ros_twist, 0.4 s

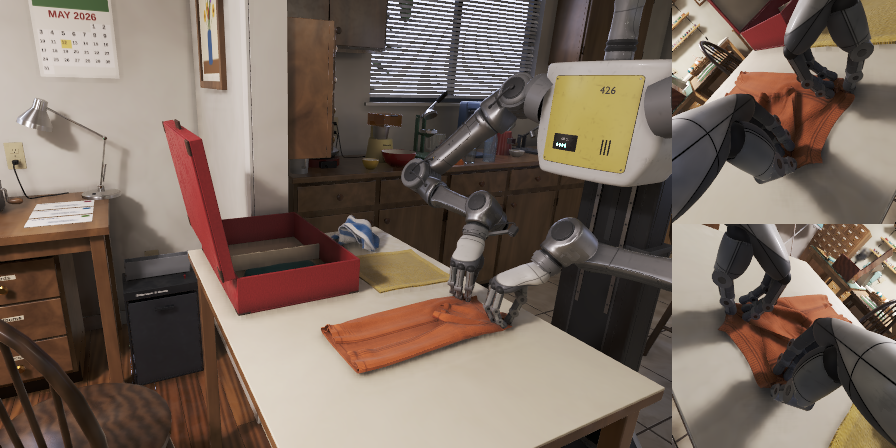R 386 -65 18, 2 1 -100, 88 47 3, 12, tips 16 34 134, 25 62 135, 6 62 134, -11 57 132. L 394 61 17, 3 -1 -100, -88 47 -3, 8, tips 16 -37 134, 25 -62 135, 6 -61 134, -11 -57 132. Base. Camera 1175 681 522, -45 -84 -30, -88 47 3

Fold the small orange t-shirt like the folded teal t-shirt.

right_twist: {linear: {x: 0.004, y: 0.001, z: -0.002}, angular: {x: 0.00, y: 0.00, z: 0.00}}
right_gripper: {position: 0.000}
right_thumb: {thumb_x: 0.002, thumb_y: 0.013, thumb_z: 0.001}
right_index: {index_x: -0.001, index_y: -0.018, index_z: -0.001}
right_middle: {middle_x: 0.000, middle_y: -0.014, middle_z: 0.000}
right_ring: {ring_x: 0.000, ring_y: -0.007, ring_z: -0.002}
left_twist: {linear: {x: 0.004, y: -0.002, z: 0.000}, angular: {x: 0.00, y: 0.00, z: 0.00}}
left_gripper: {position: 0.000}
left_thumb: {thumb_x: 0.001, thumb_y: -0.013, thumb_z: 0.001}
left_index: {index_x: 0.000, index_y: 0.011, index_z: -0.001}
left_middle: {middle_x: 0.000, middle_y: 0.007, middle_z: 0.000}
left_ring: {ring_x: 0.000, ring_y: 0.008, ring_z: 0.000}
cmd_vel: {linear: {x: 0.000, y: 0.000}, angular: {z: 0.000}}
